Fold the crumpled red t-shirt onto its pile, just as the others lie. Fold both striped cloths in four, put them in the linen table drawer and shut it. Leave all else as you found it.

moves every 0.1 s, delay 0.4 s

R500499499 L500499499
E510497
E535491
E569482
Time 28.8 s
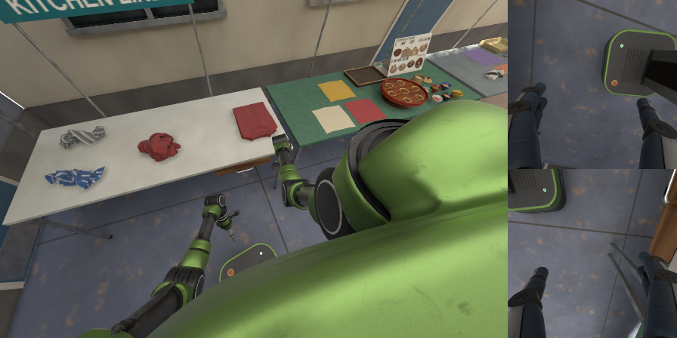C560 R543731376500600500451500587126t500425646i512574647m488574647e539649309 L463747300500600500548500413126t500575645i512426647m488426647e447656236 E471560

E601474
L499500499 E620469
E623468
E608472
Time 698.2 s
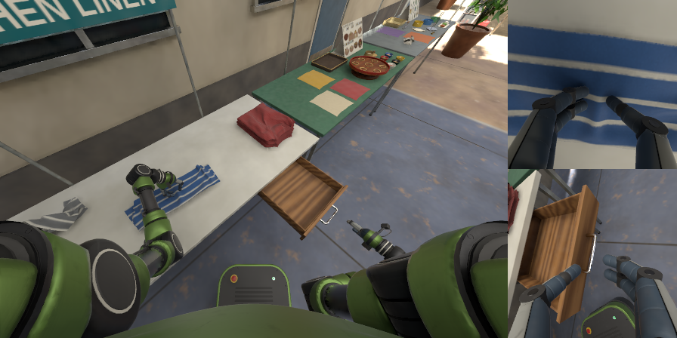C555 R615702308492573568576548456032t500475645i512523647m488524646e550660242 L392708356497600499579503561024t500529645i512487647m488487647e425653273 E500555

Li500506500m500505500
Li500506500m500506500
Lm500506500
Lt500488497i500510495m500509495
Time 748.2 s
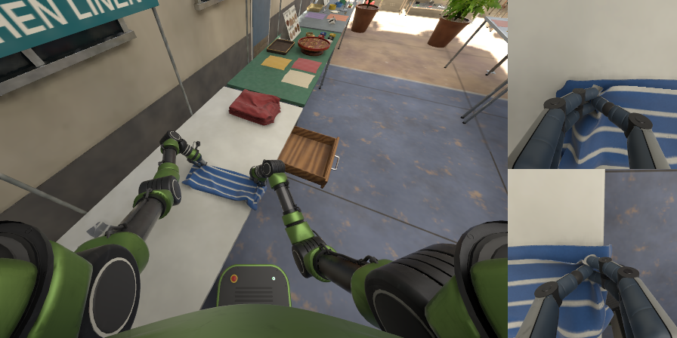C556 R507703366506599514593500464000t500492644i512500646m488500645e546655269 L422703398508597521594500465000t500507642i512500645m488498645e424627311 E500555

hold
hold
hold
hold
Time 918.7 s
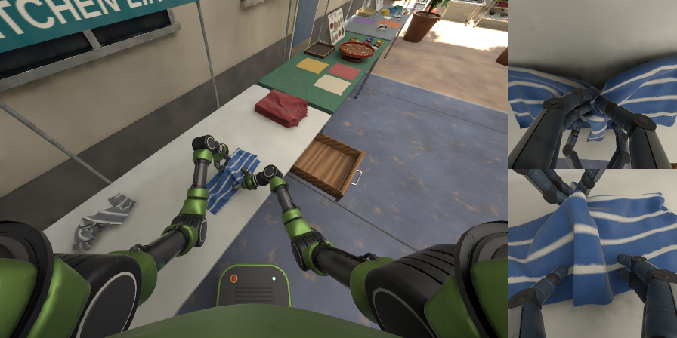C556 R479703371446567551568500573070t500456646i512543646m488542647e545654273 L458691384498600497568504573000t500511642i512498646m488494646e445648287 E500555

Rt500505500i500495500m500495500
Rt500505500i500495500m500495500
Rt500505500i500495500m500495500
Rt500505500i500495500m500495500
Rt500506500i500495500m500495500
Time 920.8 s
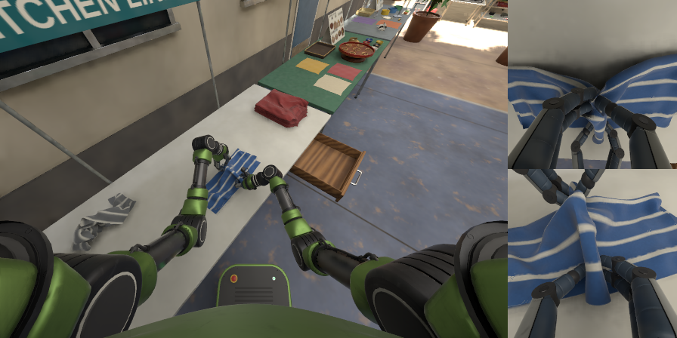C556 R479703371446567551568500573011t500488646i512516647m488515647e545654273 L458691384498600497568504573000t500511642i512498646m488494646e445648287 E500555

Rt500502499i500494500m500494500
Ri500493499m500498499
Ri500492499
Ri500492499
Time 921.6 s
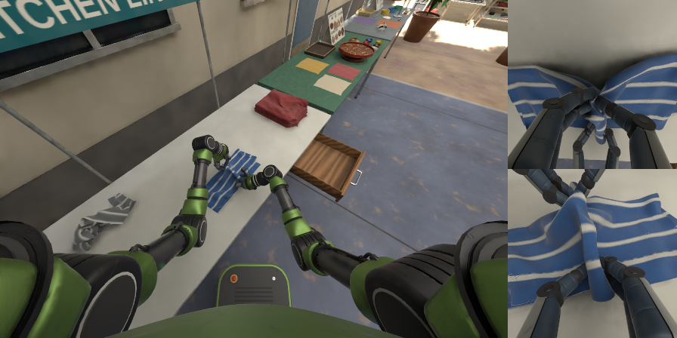C556 R479703371446567551568500573002t500490647i512507648m488510648e545654273 L458691384498600497568504573000t500511642i512498646m488494646e445648287 E500555

Rt500535476
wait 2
R501497499499500499500
R501494499498500498500 L500498499499500500500
R501489499496500496500 L499496500499500499500
R501484498494500494500 L499494500498500498500
R501479498492500491500 L498492501498500497500
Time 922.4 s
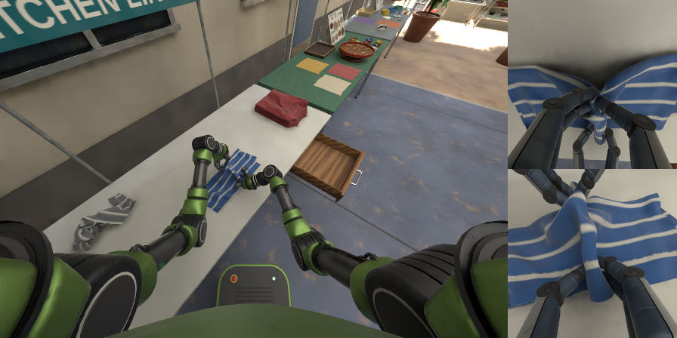C556 R479703371446567551568500573000t500491647i512507647m488508647e545654273 L458691384498600497568504573000t500511642i512498646m488494646e445648287 E500555

R501475498491500490500 L498490501497500497500
R501473499490500489500 L498489500497500497500
R501472498489500489500 L498488500
R501474498490500489500 L498488500498500498500
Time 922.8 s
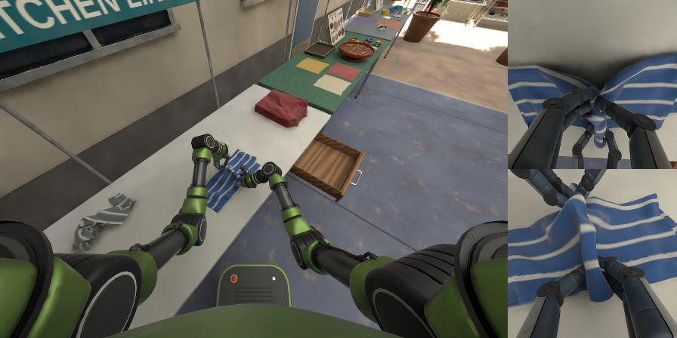C556 R479700371449572548568500573000t500491647i512507647m488508647e545654274 L458690384499600496568504573000t500511642i512498646m488494646e445648288 E500555

R501477499491500490500 L499488501498500498500
R501482499493500492500 L499490501
R502487499495500494500
L500496499
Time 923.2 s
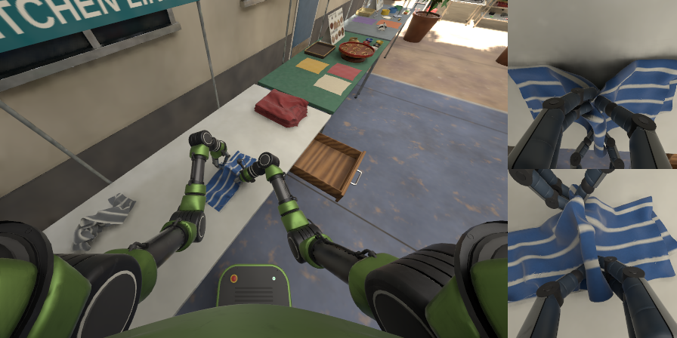C556 R480692370458582539568500573000t500491647i512507647m488508647e543652278 L457687385502600493569504573000t500511642i512498646m488494646e444647290 E500555

L500497499
R501498498
L500498500500500500500
L500499500
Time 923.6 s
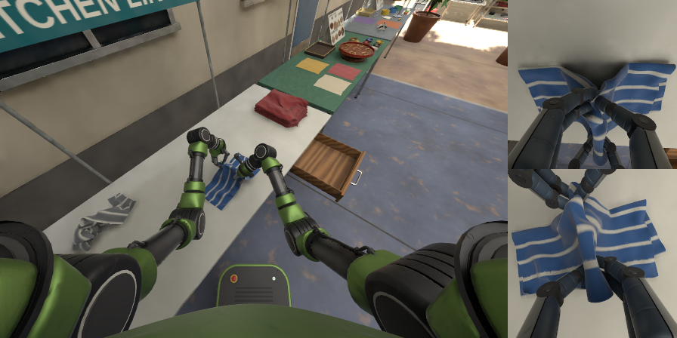C556 R480687370465588533568500573000t500491647i512507647m488508647e540649283 L457684385503600491569504573000t500511642i512498646m488494646e444646292 E500555

hold
hold
R501499499
R501496499e500496502 L500496499e500496501
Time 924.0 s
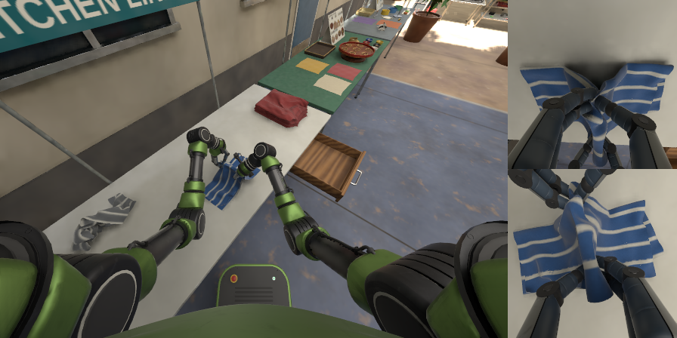C556 R480687370466588532568500573000t500491647i512507647m488508647e540649284 L457684385504600491569504573000t500511642i512498646m488494646e444645292 E500555

R501491499e500490502 L500490499e500490501
R501483499e500483502 L500482499e500483501
R501476499e500477502 L500475499e500476502
R501469498e500473502 L500468499e500472503
R501466498e500471502 L500465500e500470503
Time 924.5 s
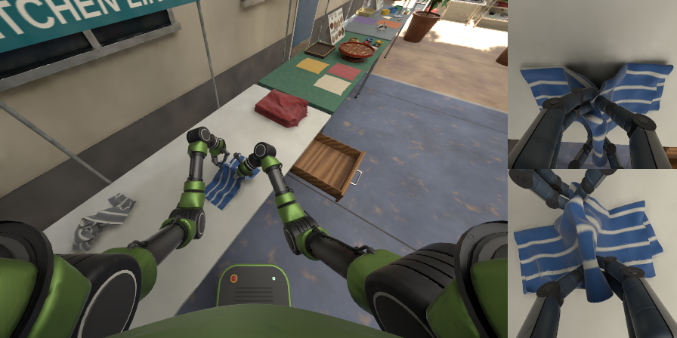C556 R480687370466588532568500573000t500491647i512507647m488508647e540649284 L457684385504600491569504572000t500511642i512498646m488494646e444646292 E500555

R501467498e500470502 L500467500e500470503
R501469499e500470502 L500469500e500470502
R501470499e500470502 L500470499e500470502
R501470499e500470502 L500470499e500470502
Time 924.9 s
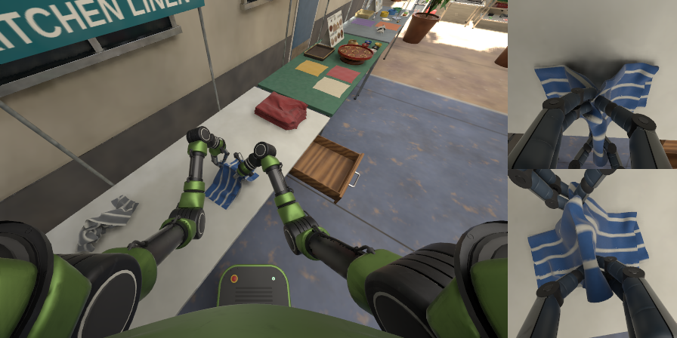C556 R480686370466588532568500573000t500491647i512507647m488508647e540650284 L457683385504600491569504572000t500511642i512498646m488494646e444647292 E500555

R501470499e500470502 L500470499e500470502
R501470499e500470502 L500470499e500470502
R501471498e500470502 L500470499e500470502
R501470498e500470502 L500469499e500470502
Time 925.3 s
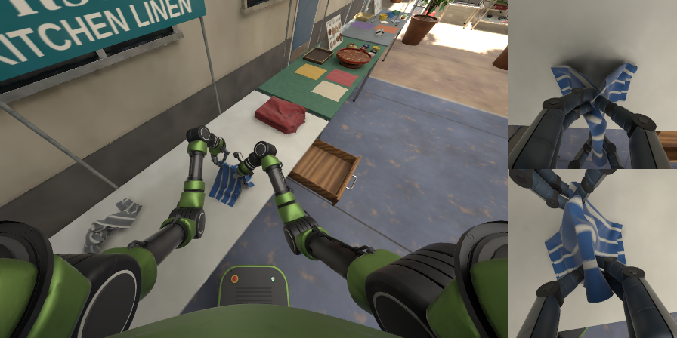C556 R480685370466588532568500573000t500491647i512507647m488508647e540650284 L457682385504600491569504572000t500511642i512498646m488494646e444646293 E500555

R501471498e500470502 L500471499e500470502
R501470499e500470502 L500470499e500470502
R501471499e500470502 L500471499e500470502
R501471499e500470502 L500471499e500470502
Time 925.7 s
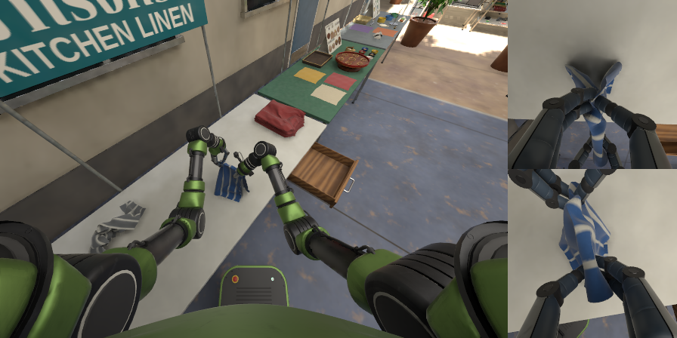C556 R480685370466588532568500573000t500491647i512507647m488508647e540650284 L457682385504600491569504572000t500511642i512498646m488494646e444646293 E500555

R501474499e500470501 L500473499e500470501
R501479498e500473501 L500479499e500473501
R501487498e500481501 L500486499e500481501
hold
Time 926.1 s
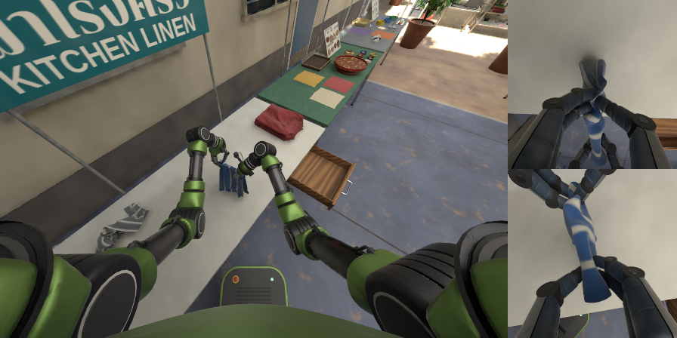C556 R480685370466588532568500573000t500491647i512507647m488508647e540650284 L457682385504600491569504572000t500511642i512498646m488494646e444646292 E500555

hold
hold
hold
hold
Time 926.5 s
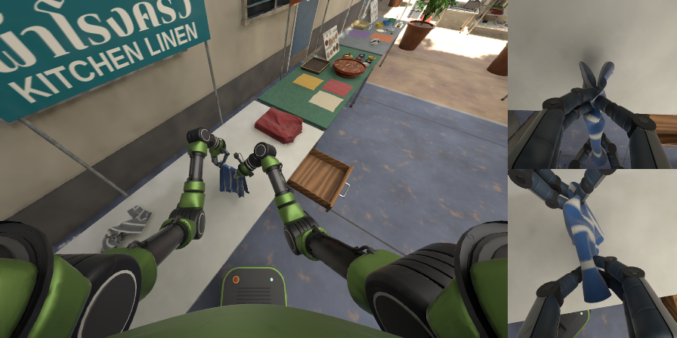C556 R480687370466588532568500573000t500491647i512507647m488508647e540649284 L457684385504600491569504572000t500511642i512498646m488494646e444646292 E500555

hold
hold
hold
hold
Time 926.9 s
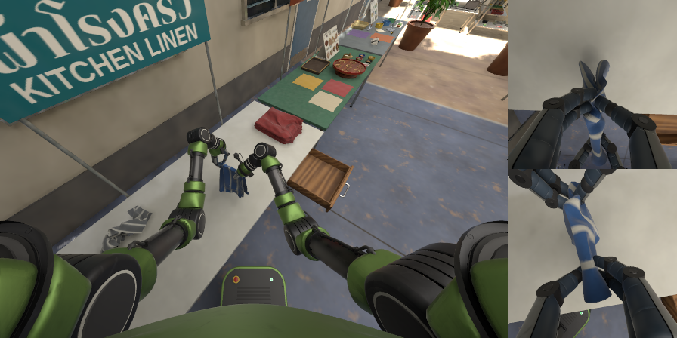C556 R480687370466588532568500573000t500491647i512507647m488508647e540649284 L457684385504600491569504572000t500511642i512498646m488494646e444645292 E500555

hold
hold
hold
hold
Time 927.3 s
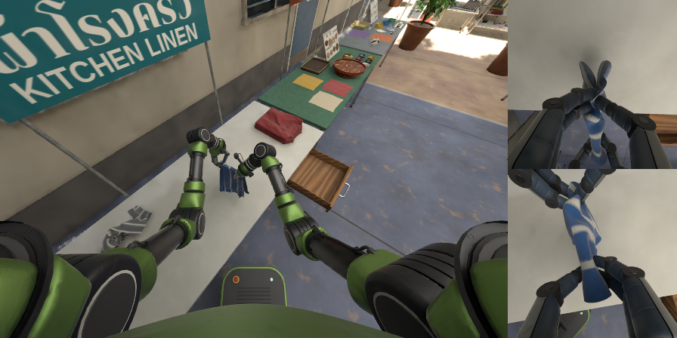C556 R480687370466588532568500573000t500491647i512507647m488508647e540649284 L457684385504600491569504572000t500511642i512498646m488494646e444645292 E500555

hold
hold
hold
hold
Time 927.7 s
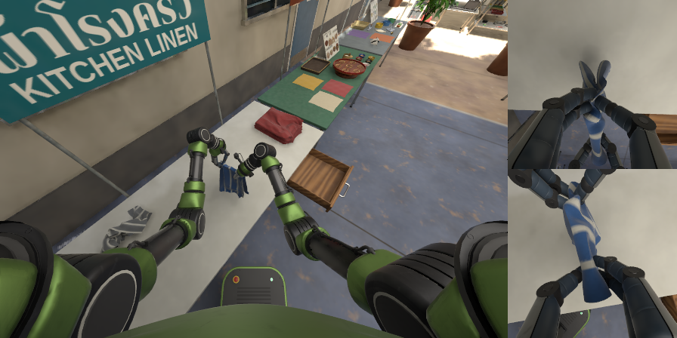C556 R480687370466588532568500573000t500491647i512507647m488508647e540649284 L457684385504600491569504572000t500511642i512498646m488494646e444645292 E500555

hold
hold
hold
hold
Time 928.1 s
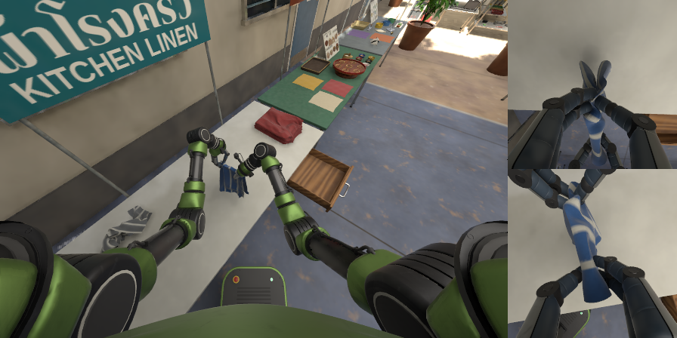C556 R480687370466588532568500573000t500491647i512507647m488508647e540649284 L457684385504600491569504572000t500511642i512498646m488494646e444645292 E500555

hold
B501498500
B503493500
R501499499 B505487500
B507480500
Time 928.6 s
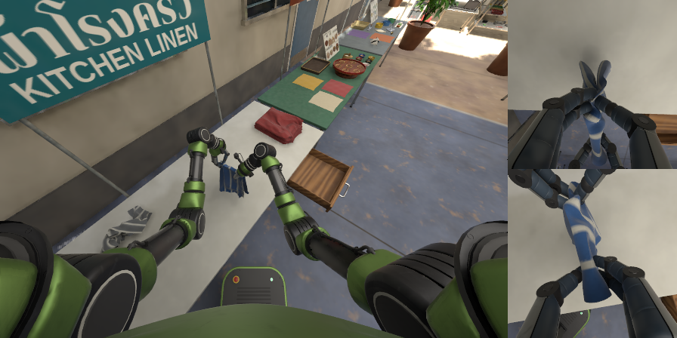C556 R480687370466588532568500573000t500491647i512507647m488508647e540649284 L457684385504600491569504572000t500511642i512498646m488494646e444645292 E500555

B510474501
L503499500 B513467501
B516461501
B518456501
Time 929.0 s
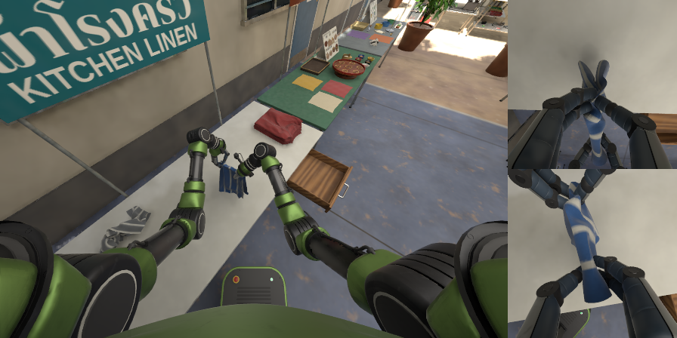C556 R481687370466588532568499573000t500491647i512507647m488508647e541649284 L457684385504600491569504572000t500511642i512498646m488494646e445646293 E500555

B519452501
B521447501
B522443501
B524439501
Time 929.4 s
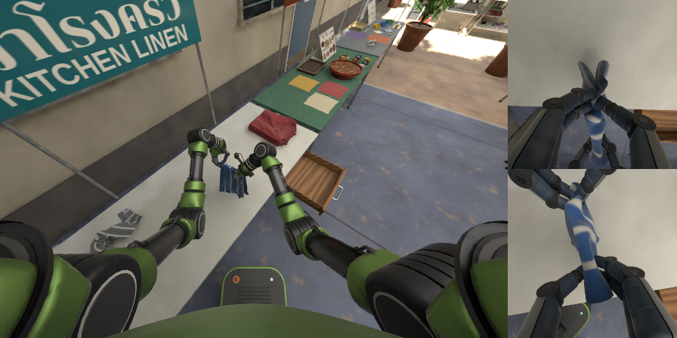C556 R481687370466588532568499573000t500491647i512507647m488508647e541649284 L457684385504600491569504572000t500511642i512498646m488494646e445645293 E500555

B525436501
B526434501
B526433501
B527432502
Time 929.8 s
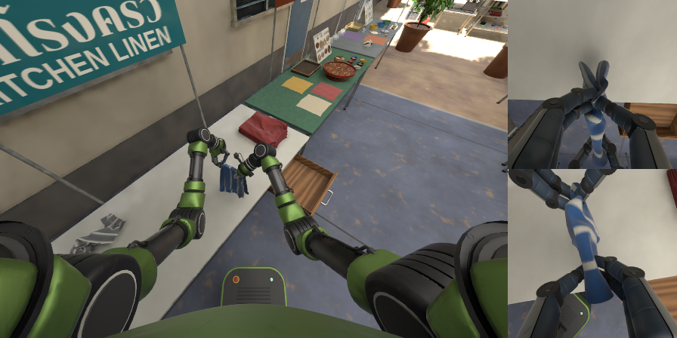C556 R480687370466588532568499573000t500491647i512507647m488508647e541649284 L457684385504600491569504572000t500511642i512498646m488494646e444645292 E500555

B527432502
B527432501
B527433501
B526435502
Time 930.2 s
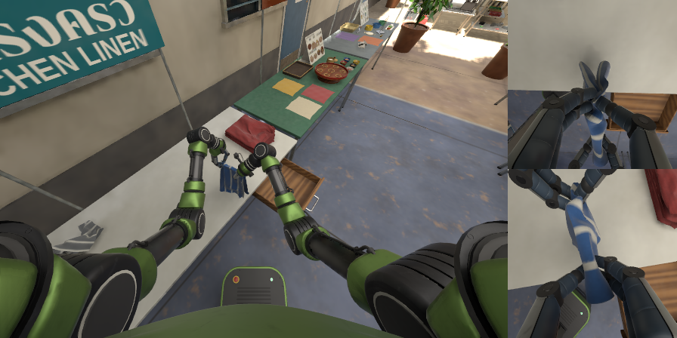C556 R480687370466588532568500573000t500491647i512507647m488508647e540649284 L457684385504600491569504572000t500511642i512498646m488494646e443645292 E500555

B525437502
B524440501
B522444501
B520448501
